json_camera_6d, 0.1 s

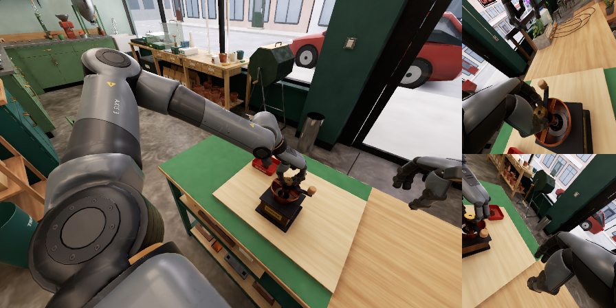R 415 92 400, 1 76 65, 26 -63 73, 42, tips 17 18 124, 26 75 125, 6 76 125, -13 40 67. L 194 89 582, 1 75 66, -100 -3 4, 21, tips 17 -28 123, 25 -66 124, 6 -65 124, -14 -43 56. Camera 1468, 0 -75 -66
{"right": {"position": [0.415, 0.092, 0.400], "rotation": [-0.966, -0.165, 0.200, 0.259, -0.631, 0.732], "gripper": 0.042, "thumb": [0.017, 0.018, 0.124], "index": [0.026, 0.075, 0.125], "middle": [0.006, 0.076, 0.125], "ring": [-0.013, 0.040, 0.067]}, "left": {"position": [0.194, 0.089, 0.582], "rotation": [-0.048, 0.657, -0.753, -0.999, -0.026, 0.040], "gripper": 0.021, "thumb": [0.017, -0.028, 0.123], "index": [0.025, -0.066, 0.124], "middle": [0.006, -0.065, 0.124], "ring": [-0.014, -0.043, 0.056]}}

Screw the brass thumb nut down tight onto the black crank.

{"right": {"position": [0.416, 0.092, 0.400], "rotation": [-0.966, -0.166, 0.200, 0.260, -0.630, 0.732], "gripper": 0.042, "thumb": [0.017, 0.018, 0.124], "index": [0.026, 0.075, 0.125], "middle": [0.006, 0.076, 0.125], "ring": [-0.013, 0.040, 0.067]}, "left": {"position": [0.196, 0.088, 0.581], "rotation": [-0.295, 0.634, -0.715, -0.955, -0.191, 0.225], "gripper": 0.006, "thumb": [0.019, -0.052, 0.115], "index": [0.024, -0.055, 0.120], "middle": [0.006, -0.055, 0.120], "ring": [-0.013, -0.043, 0.056]}}
